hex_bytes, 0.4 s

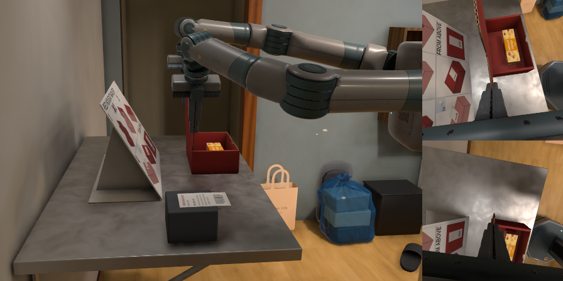R -84 283 1509, 1 100 0, 99 -1 15, 2. L -44 301 1206, -4 92 39, 99 -1 13, 2. Base. Camera 468, 1 27 96, 100 -2 0

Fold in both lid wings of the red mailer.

7FA8607FF8037FBA1AFD88068868038F0806622FFF800800800
